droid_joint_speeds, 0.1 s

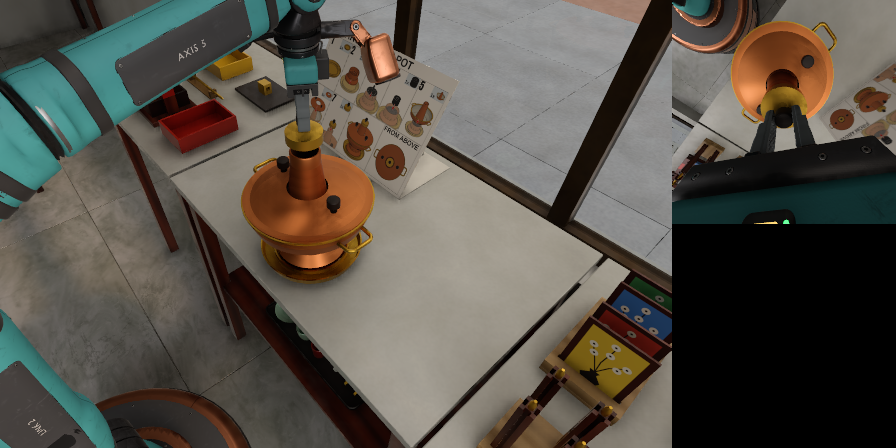R joints -1 -3 86 0 97 41, 615 6 1126, 0 0 -100, 64 77 0, 23. Camera 176 -476 1545, 51 47 -72, 68 -74 -1

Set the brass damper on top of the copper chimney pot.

[0.00, 0.00, 0.00, 0.00, 0.00, 0.00, 0.88]
